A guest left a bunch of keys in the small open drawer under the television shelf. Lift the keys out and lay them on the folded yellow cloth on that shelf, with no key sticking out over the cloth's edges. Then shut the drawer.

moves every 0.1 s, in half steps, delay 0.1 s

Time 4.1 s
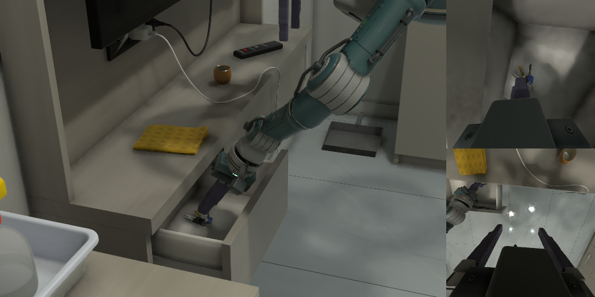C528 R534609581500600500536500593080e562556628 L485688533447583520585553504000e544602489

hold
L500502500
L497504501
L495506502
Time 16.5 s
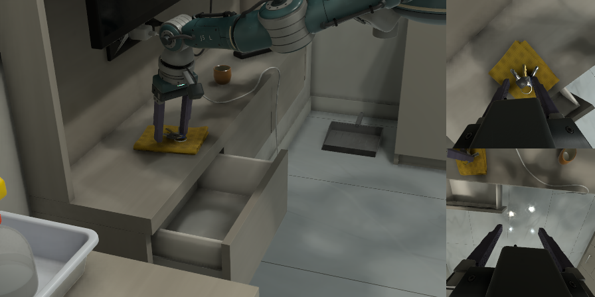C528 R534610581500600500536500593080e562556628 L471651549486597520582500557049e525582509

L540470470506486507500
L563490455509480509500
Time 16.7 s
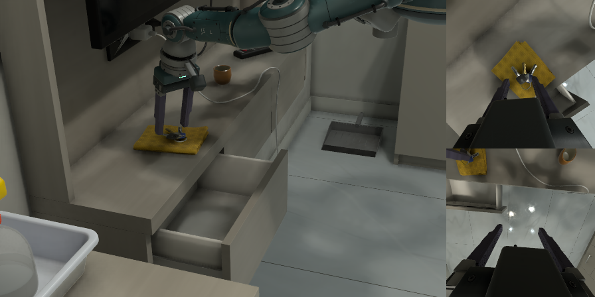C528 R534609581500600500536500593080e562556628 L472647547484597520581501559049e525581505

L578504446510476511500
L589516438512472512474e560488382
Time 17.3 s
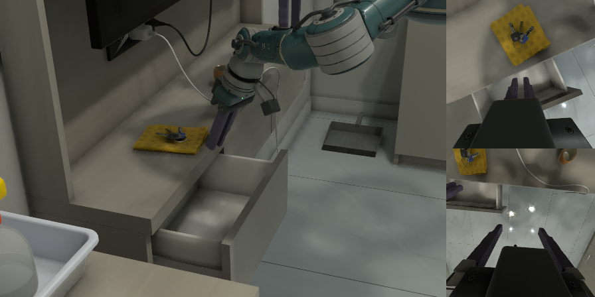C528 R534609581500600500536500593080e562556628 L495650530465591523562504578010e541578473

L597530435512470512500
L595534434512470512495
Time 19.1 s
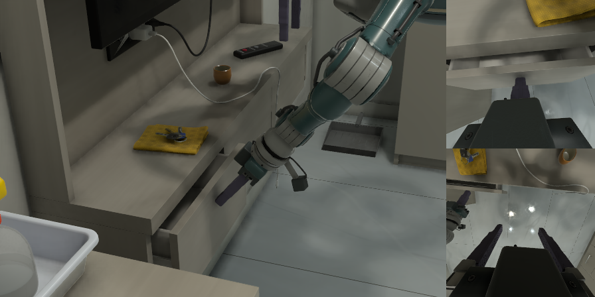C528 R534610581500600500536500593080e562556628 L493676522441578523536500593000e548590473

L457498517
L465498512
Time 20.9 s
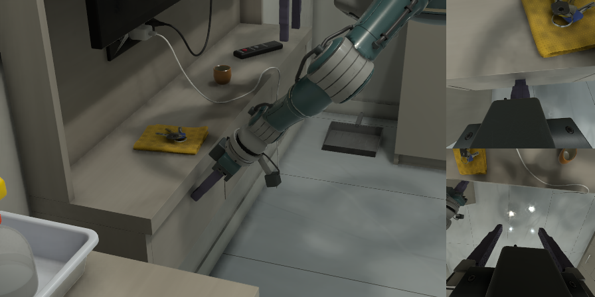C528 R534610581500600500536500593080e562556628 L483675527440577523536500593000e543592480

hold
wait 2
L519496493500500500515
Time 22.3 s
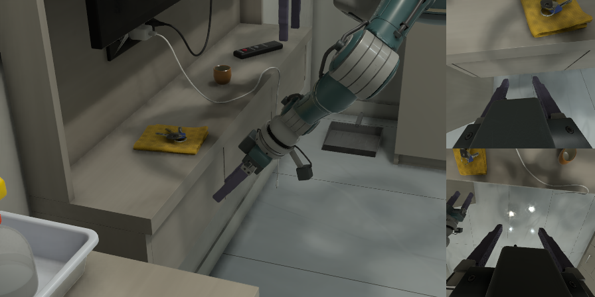C528 R534609581500600500536500593080e562556628 L496669521440577523536500593057e549586469

hold
hold
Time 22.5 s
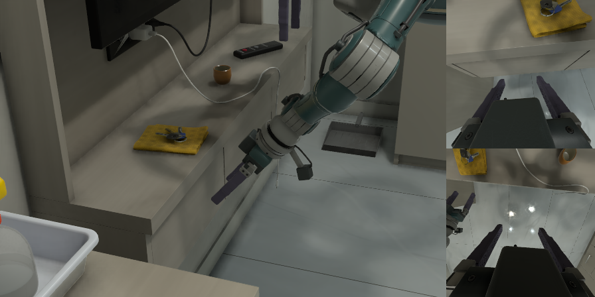C528 R534609581500600500536500593080e562556628 L496669521440577523536500593075e549586469

hold
hold
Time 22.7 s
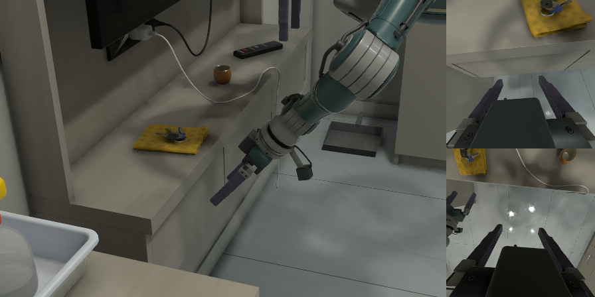C528 R534609581500600500536500593080e562556628 L496669521440577523536500593080e549586469

hold
hold
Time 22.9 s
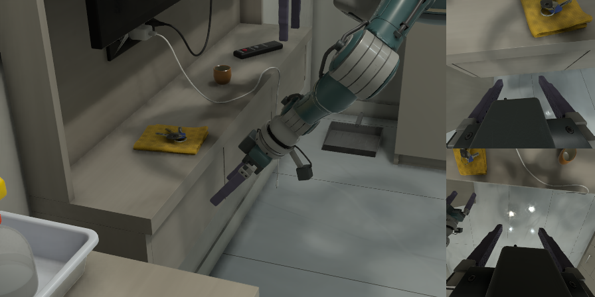C528 R534609581500600500536500593080e562556628 L496669521440577523536500593080e549586469

hold
hold
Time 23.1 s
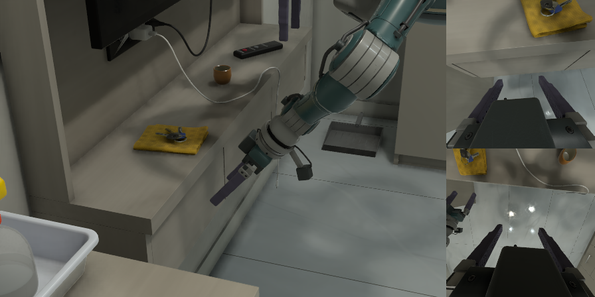C528 R534609581500600500536500593080e562556628 L496669521440577523536500593080e549586469

hold
hold
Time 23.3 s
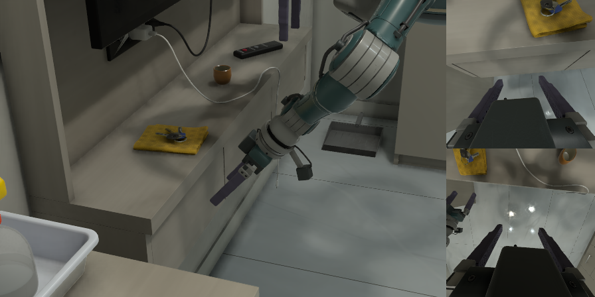C528 R534609581500600500536500593080e562556628 L496669521440577523536500593080e549586469

done
